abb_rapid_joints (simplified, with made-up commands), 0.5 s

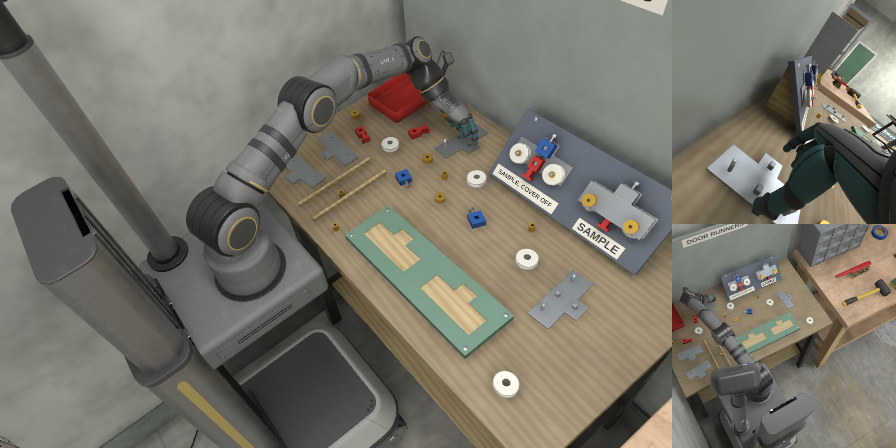R joints -13 64 -4 47 -37 73 122, 644 1 41, 21 -2 -98, -7 -100 0, 45, tips 13 0 105, 13 79 105, 5 36 63. Torso joints 542. Base. Camera -15 -662 891, 25 59 -77, 80 -57 -17
MoveAbsJ [-13.4,63.5,-4.4,47.2,-36.7,73.1,121.8], v10, fine, tool0;
g_MoveTo 44.9;
Set_thumb [12.9,0.0,104.6];
Set_index [12.8,78.5,105.2];
Set_middle [4.8,36.4,62.8];
Set_torso [541.6];
Set_base [0.0,0.0,0.0];

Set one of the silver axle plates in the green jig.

MoveAbsJ [-13.4,67.2,-4.5,43.9,-36.5,72.9,122.1], v30, fine, tool0;
g_MoveTo 37.5;
Set_thumb [13.1,3.7,104.8];
Set_index [13.1,74.4,105.5];
Set_middle [4.8,36.5,62.9];
Set_base [-0.1,0.1,0.0];
